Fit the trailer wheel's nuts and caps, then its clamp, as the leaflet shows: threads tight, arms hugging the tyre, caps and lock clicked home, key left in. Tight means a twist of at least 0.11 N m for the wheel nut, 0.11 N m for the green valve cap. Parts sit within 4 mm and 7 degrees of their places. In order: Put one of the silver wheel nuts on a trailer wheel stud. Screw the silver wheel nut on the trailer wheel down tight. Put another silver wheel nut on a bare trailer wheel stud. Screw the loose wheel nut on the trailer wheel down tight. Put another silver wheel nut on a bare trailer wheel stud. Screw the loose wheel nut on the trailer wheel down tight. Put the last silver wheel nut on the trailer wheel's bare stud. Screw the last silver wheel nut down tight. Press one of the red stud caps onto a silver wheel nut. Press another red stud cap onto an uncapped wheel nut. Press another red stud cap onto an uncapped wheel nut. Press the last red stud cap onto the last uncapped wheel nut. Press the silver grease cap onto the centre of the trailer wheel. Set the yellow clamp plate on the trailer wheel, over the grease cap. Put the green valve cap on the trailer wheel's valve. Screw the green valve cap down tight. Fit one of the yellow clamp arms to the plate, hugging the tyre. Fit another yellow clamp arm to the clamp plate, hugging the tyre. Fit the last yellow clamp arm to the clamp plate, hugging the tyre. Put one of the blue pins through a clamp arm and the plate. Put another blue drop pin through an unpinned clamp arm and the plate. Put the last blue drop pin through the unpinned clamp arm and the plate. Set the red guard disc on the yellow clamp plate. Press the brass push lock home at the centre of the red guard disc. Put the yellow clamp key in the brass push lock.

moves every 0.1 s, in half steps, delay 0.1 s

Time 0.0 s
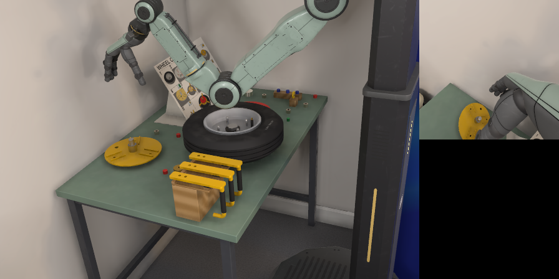C528 R418632618500600500412500547115t519487648i527625649m505626650r484626645e501641598

hold
Rm500498500
Ri497500500m500477498r500488501
Ri495500500m501448482r500451492
Ri493500499m502437455r502431465
Rm502456451r503443438
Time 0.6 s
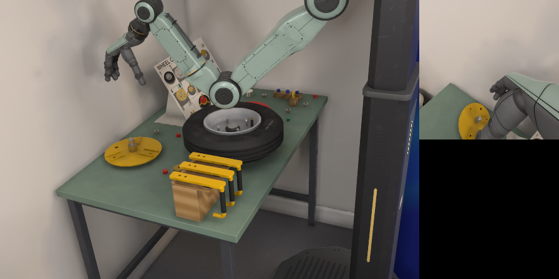C528 R418632618500600500412500547097t519487648i523624649m506583638r483589642e501641598

Rm502482467r504475447
Rm501496487
Rm500499493r500500492
Ri500501500m500500494
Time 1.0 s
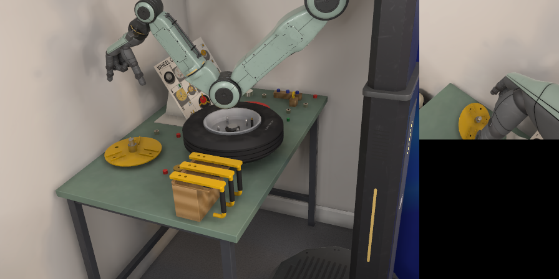C528 R418632618500600500412500547080t520487647i520621650m508552595r487548581e501641598

R503512512t500503501i500497500m500500496
R504532531500498500500t500507501i500493500
R507550547500496500500t500510501i500491500
R511562561t500510500i500491500
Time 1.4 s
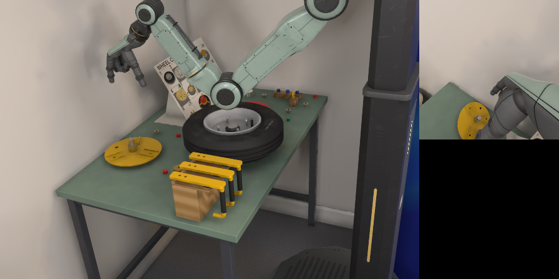C528 R419637622500600500411500546072t520493649i520615650m508552590r487548580e505644601

R511570567500496500500t500510500i500491500
R511572567t500510500i500490500
R511572567501496502500t500511500i500490500
R511574567501496502500t500511500i500489500
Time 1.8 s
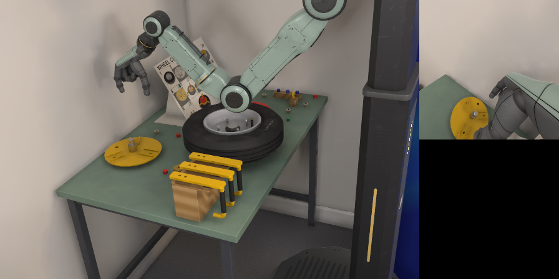C528 R421652637501600500410501544052t520506649i520602650m508552590r487548580e514650607

R511574567500496500500t500511500i500489500
R509572568501496502500t500510500i500489500
R509572568501496502500t500510500i500490500
R511572567501496502500t500510500i500495500
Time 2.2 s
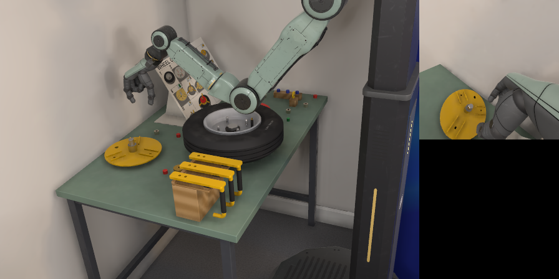C528 R423666650501600500409501541034t520518649i520590650m508552590r487548580e519653611

R512572569501496502500t500510500i500495500
R512572569t500503499i500493499m500500499r500500499
R510572570501496502500t501515496i503479495m500500497r500501497
R509572568t500501500i500499500m500500501r500500501
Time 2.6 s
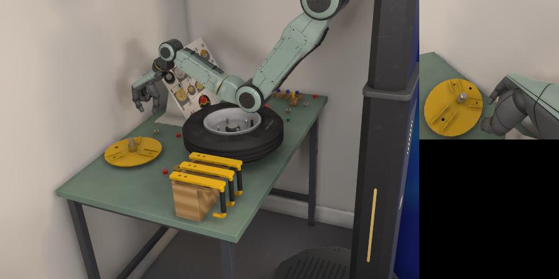C528 R426685667501600499407501538017t520529648i520580649m508552589r487548579e524654618

R509572568501496502500t500504500i500498500m500500501r500500501
R511572567t499495502i498510502m500500502
R510568565503496501500i499506501
R508560560503496501500
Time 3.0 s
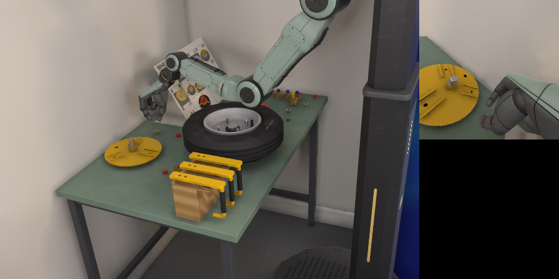C528 R428699680500600499406501535012t520533648i521576649m508552589r487548579e525652623

R508550549
R506540539501498502500
R504524524
R500508511
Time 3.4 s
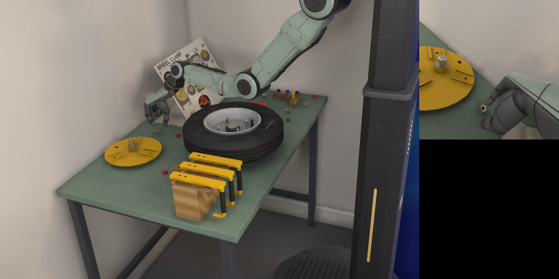C528 R430712692500600499406501533017t519531649i520581650m508552590r487548579e524647630

hold
hold
R492506497
R483512496
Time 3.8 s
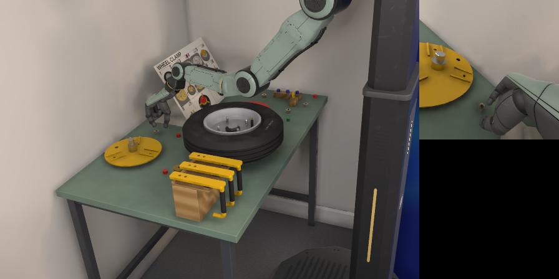C528 R430712693500600500406500533017t519531649i520581650m508552590r487548579e524647630

R481514495502502499500
R481514495
R490516496
R497518499t500504500i500499500
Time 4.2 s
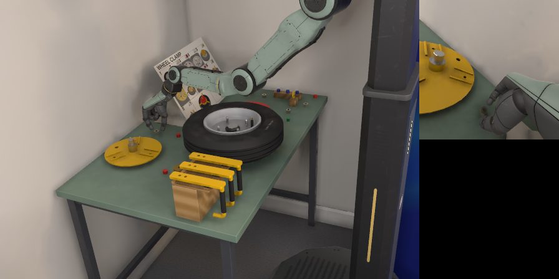C528 R425716692500600500406500534017t519531649i520581650m508552590r487548579e520644631

R500516500t500507500i500495500
R500510500
R500504500t500505500i500495500
R500502500t500505500i501495500
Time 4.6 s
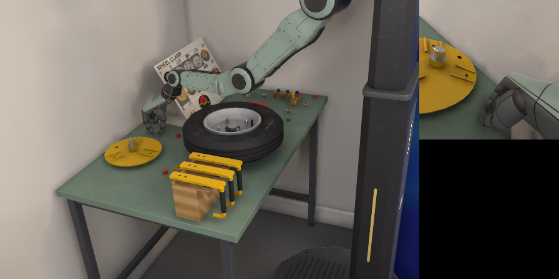C528 R425718692500600500406500534009t519537649i520578650m508552590r487548579e520644631

Rt500505500i501495500
Rt500501500i500497500
Rt500504499i500496499m500500499
Rt501508497i501492497m500500497r500500497
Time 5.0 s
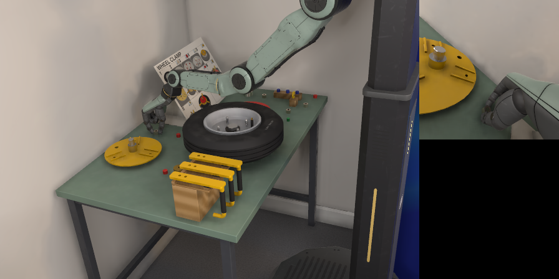C528 R425718692500600501406500534005t519539649i521575651m508552590r487548579e520644631

Rt501511497i502490497m500499496r500500496
Rt501510497m500500496
Rt501510497i501490497m500500496r500500497
R500496500i501490497m500500496r500500497
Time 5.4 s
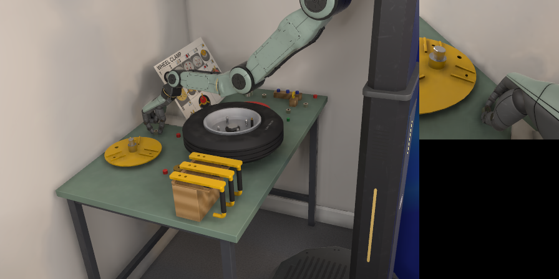C528 R425718692500600501406500534003t519541649i521574650m508552585r487548576e520644631

R500490500m500500496r500500497
R500478500m500500496r500501497
R500466500m500500496r500501497
R503452497500506500500
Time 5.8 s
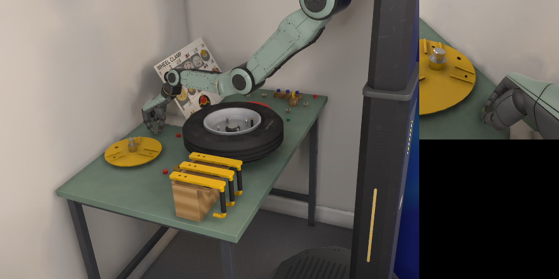C528 R425715692500600501406500534003t520541648i521574650m508552580r487549571e521645631

R510440493500514500500m500501497r500501497
R519434488500518500500
R526432480499520498500
R535434474499522498500m500501499r499502499
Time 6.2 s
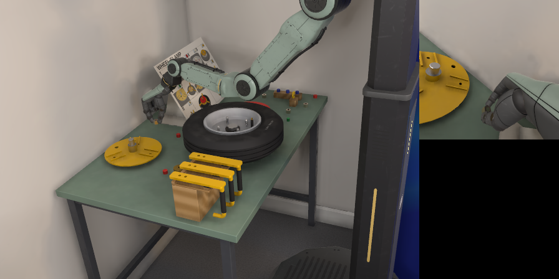C528 R428704690499600501409499542003t520541648i521574650m508553577r487550568e524649627

R545438468499522498500
R553444462499522498500
R564450455499524498500
R573456447497526499500
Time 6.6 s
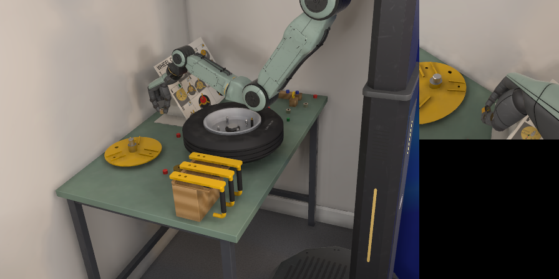C528 R437690683499600501417499556004t520541648i521574650m508554576r486552567e530657619

R580468442497526499500
R583480441498526496500
R585490440498526496500
R584496438498528496500
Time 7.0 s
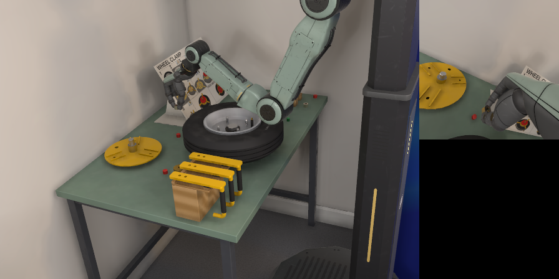C528 R457682670499600501432499574004t520541648i521574650m508554576r486552567e545667605

R587500439498528496500
R587500439497526499500
R585502440497526499500
R585502440498526496500
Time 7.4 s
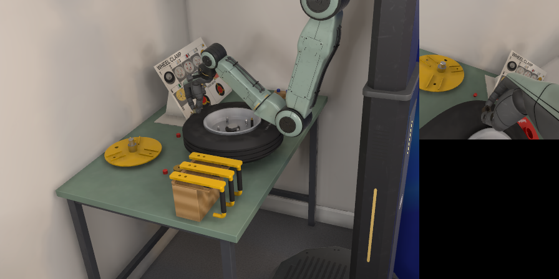C528 R476681656499600501449499586004t520541648i521574650m508554576r486552567e560672594

R579506445498526496500
R568512451499522498500
R546526465499516498500
R523536482499510498500
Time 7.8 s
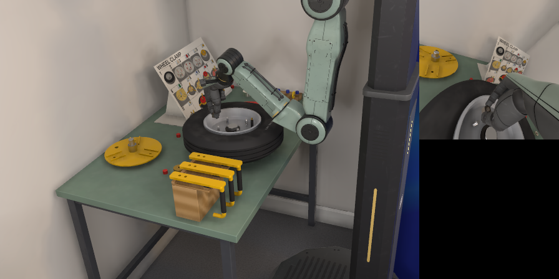C528 R491683646499600501464499593004t520541648i521574650m508554576r486552567e571673587

R508526494
hold
R500500500499500498500
hold
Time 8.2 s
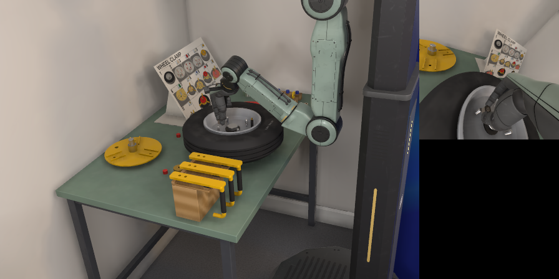C528 R494688644500600500468499595004t520541648i521574650m508554576r486552567e576673584

hold
hold
R496502500
R492506501
R490506502
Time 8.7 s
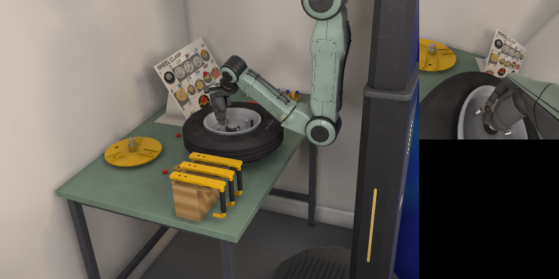C528 R493688644500600500468500595004t520541648i521574650m508554576r486552567e575673585

R492506501
R494506501
R496506500
R500504500
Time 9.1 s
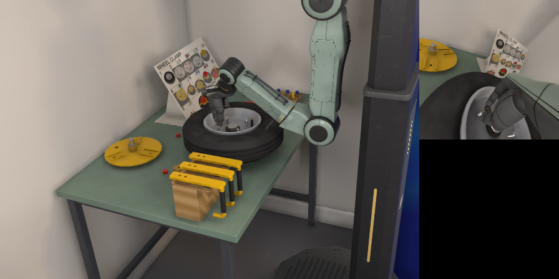C528 R492689644500600500468500595004t520541648i521574650m508554576r486552567e574673585

R500504500
R500504500
R500506500
R500506500
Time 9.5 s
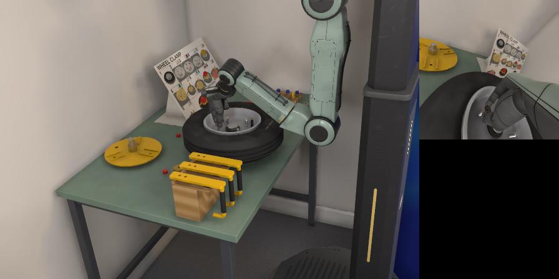C528 R491690644500600500468500595004t520541648i521574650m508554576r486552567e575673585

R500506500
R500506500
R500508500
R500510500
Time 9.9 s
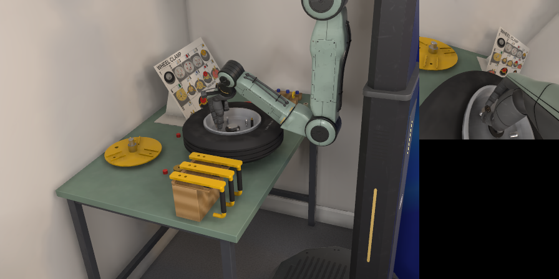C528 R492692644500600500468500595004t520541648i521574650m508554576r486552567e575673585

R500512500
R502510499
R502510499
R500510500
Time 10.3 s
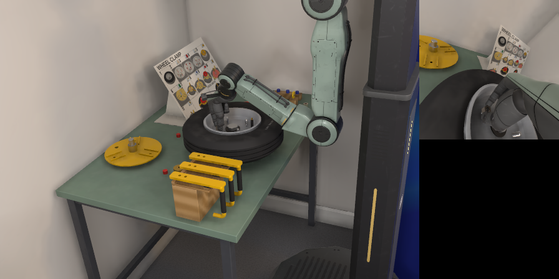C528 R492694644500600500468500595004t520541648i521574650m508554576r486552567e576673584

R500508500
R500504500
hold
hold
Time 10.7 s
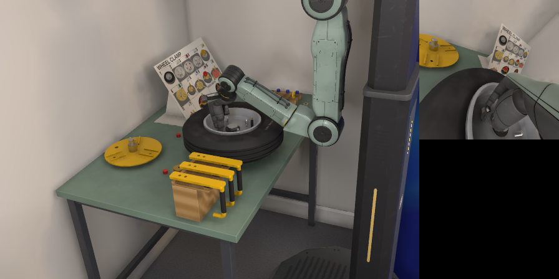C528 R492696644500600500468500595004t520540648i521574650m508554576r486552568e577673584

Rt501506498i501494498m500500501r500500501
Rt500496500i500504500m500500503r500499502
Rt498496500i501505500r500499503
Rt494497500i506503500m500500503r500499503
Rt489502500i511498500m500500503
Rt487506500i513494500r500500502
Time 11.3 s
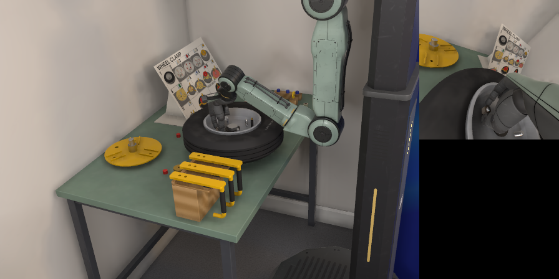C528 R492696644500600500468500595010t515537648i525578650m508554580r486551571e577673584

Rt490508500i508492500m500500502
Rt498509500i502492499r500500502
Rt506510499i496490498m500500501
Rt510511498i494489497m500500501
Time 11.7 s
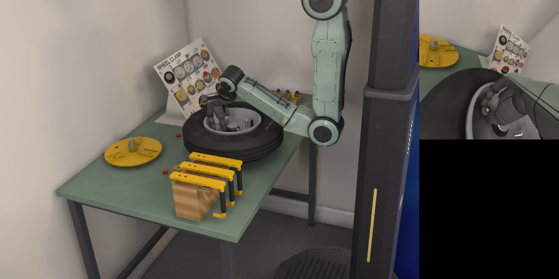C528 R492696644500600500468500595000t506547649i534567649m508554582r486551573e577673584

Rt510506499i495493498
Ri496494498
Rt510506499i496494497m500500501r500500501
Rt511507498i496493497
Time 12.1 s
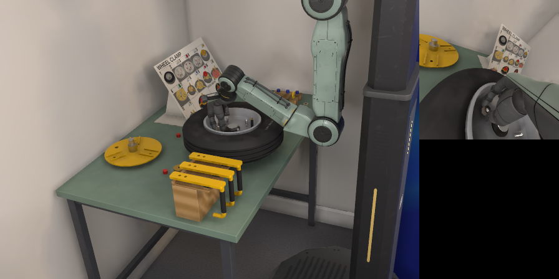C528 R492696644500600500468500595000t509545649i531569650m508554583r486551574e577673584

Rt511507498i495493497
Rt511508497i494492497
Rt511510497
Rt511511496i497490496
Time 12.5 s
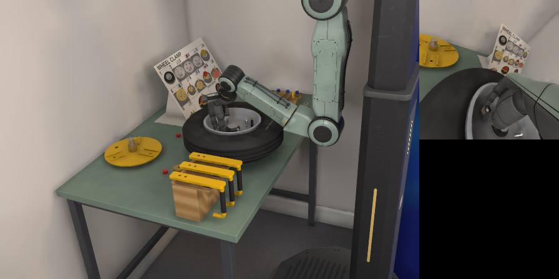C528 R492696644500600500468500595003t515541649i524573650m508554584r486551574e577673584

Ri499490497
Rt504499500i498501500
Rt502496500i499504500
Rt501496500i499504500
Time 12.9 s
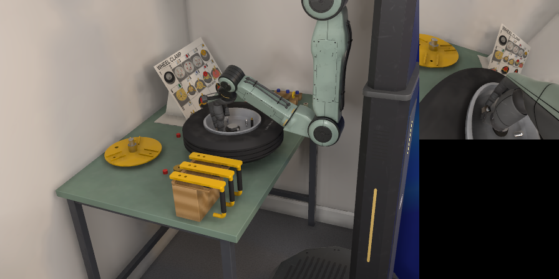C528 R492696644500600500468500595006t520539649i521575651m508554584r486551574e577673584

Rt496497499i502503499
Rt490501500i509500500
Rt485505500i513495500
Rt487508500i512493500
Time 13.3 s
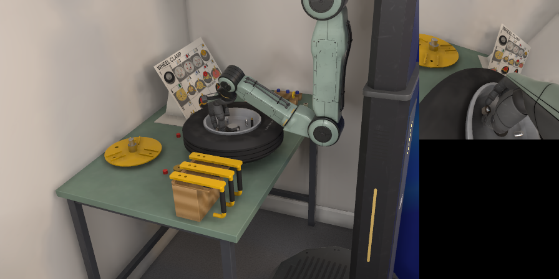C528 R492696644500600500468500595008t511538649i530576650m508554584r486551574e577673584

Rt494508499i505492499
Rt503510499i498491498
Rt509511499i495489498
Rt510507500i495492498
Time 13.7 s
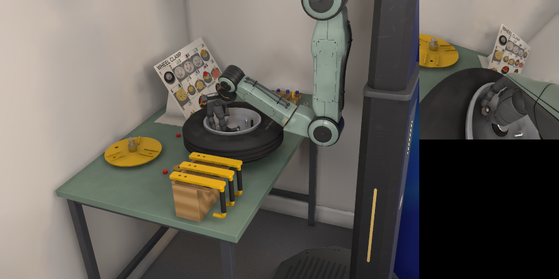C528 R492696644500600500468500595000t506547648i534567649m508554584r486551574e577673584

Rt510506500i496494498
Rt510506499i496494497
Rt510506498i496493497
Rt511507498i495493497
